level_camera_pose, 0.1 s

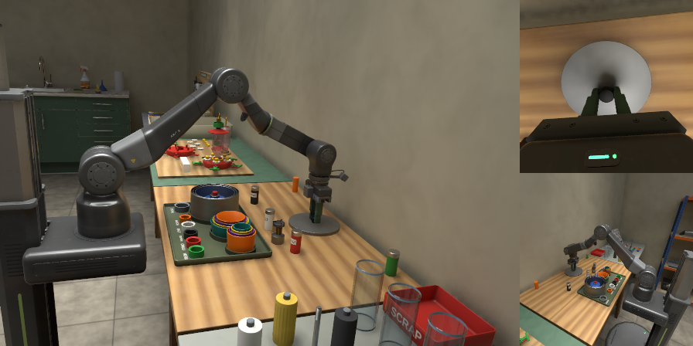R 217 505 1236, 0 100 0, 30 0 -95, 27. Base. Camera 533, 2 28 96, 100 -6 0
R554626559500600500530500405027 B500500500

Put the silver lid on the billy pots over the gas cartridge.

R554623559500600500530500405000
